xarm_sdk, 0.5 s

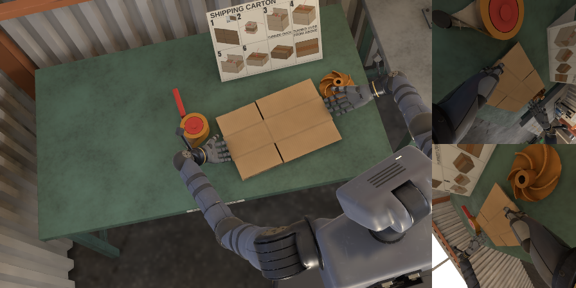R 591 -145 137, -16 98 15, 39 20 -90, 30, tips 56 104 74, 26 141 100, 4 157 97, -18 145 97, -40 123 85. L 564 237 125, 12 -99 -5, -28 -8 96, 31, tips 55 -104 74, 26 -141 100, 5 -158 96, -18 -147 94, -40 -123 85. Base. Camera -91 284 1674, 39 1 -92, -26 -96 -12
right.set_servo_cartesian([590.7, -145.5, 137.0, -80.6, -24.4, 5.6])
right.set_gripper_position(266)
right.move_thumb(55.8, 104.1, 74.0)
right.move_index(26.4, 141.0, 100.2)
right.move_middle(4.1, 157.2, 96.9)
right.move_ring(-17.7, 145.2, 97.1)
right.move_little(-40.3, 123.3, 84.6)
left.set_servo_cartesian([564.1, 236.9, 125.5, 93.0, -16.8, 5.7])
left.set_gripper_position(271)
left.move_thumb(55.3, -103.9, 74.1)
left.move_index(26.3, -141.1, 100.0)
left.move_middle(5.2, -157.7, 95.9)
left.move_ring(-18.4, -146.9, 93.8)
left.move_little(-39.7, -122.6, 85.5)
base.move(0.0, 0.0, 0.0)

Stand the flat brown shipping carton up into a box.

right.set_servo_cartesian([586.1, -138.9, 141.8, -78.2, -24.2, 5.6])
right.set_gripper_position(126)
right.move_thumb(56.0, 104.4, 74.3)
right.move_index(27.1, 143.5, 96.8)
right.move_middle(4.7, 137.6, 117.0)
right.move_ring(-17.6, 144.7, 97.8)
right.move_little(-40.4, 123.2, 84.3)
left.set_servo_cartesian([563.6, 230.4, 127.3, 90.7, -16.9, 5.8])
left.set_gripper_position(132)
left.move_thumb(55.7, -103.1, 74.1)
left.move_index(26.5, -143.4, 96.9)
left.move_middle(5.0, -138.9, 115.6)
left.move_ring(-17.3, -144.9, 97.3)
left.move_little(-39.8, -122.6, 85.4)
